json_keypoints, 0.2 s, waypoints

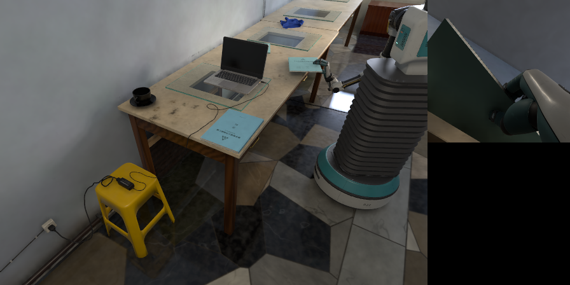R 379 -373 820, 94 -25 22, -18 19 97, 0, tips 17 41 124, 22 57 126, 5 55 125, -13 53 121, -27 53 109. Base. Camera 937 1416 1579, 7 -76 -65, -100 -8 -2
{"arm": {"points": [266.4, -343.1, 792.8, 381.2, -375.2, 809.9, 377.6, -371.3, 829.3], "thumb": [17.3, 41.0, 123.8], "index": [21.7, 57.4, 125.9], "middle": [4.9, 54.8, 125.3], "ring": [-12.8, 52.7, 121.0], "little": [-27.4, 53.0, 109.1]}, "base": [0.0, 0.0, 0.000]}

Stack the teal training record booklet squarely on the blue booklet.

{"arm": {"points": [261.9, -349.4, 799.6, 372.4, -389.8, 825.4, 368.0, -384.6, 844.2], "thumb": [20.1, 78.8, 101.7], "index": [19.6, 33.2, 114.1], "middle": [5.0, 43.4, 119.3], "ring": [-12.1, 48.7, 119.2], "little": [-27.3, 51.8, 108.9]}, "base": [-0.1, -0.2, 0.000]}
